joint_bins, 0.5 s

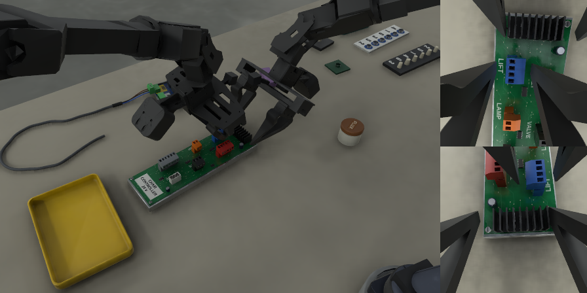R joints 49 41 75 46 49 97, 355 44 29, -19 62 -76, 96 27 -1, 58. L joints 49 23 96 7 47 151, 362 93 38, 10 -24 -97, -96 -27 -3, 29. Camera -86 276 506, 64 -27 -72, -38 -92 1

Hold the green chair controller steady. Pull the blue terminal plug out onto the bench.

128 128 128 128 128 128 132 128 128 128 128 128 128 112
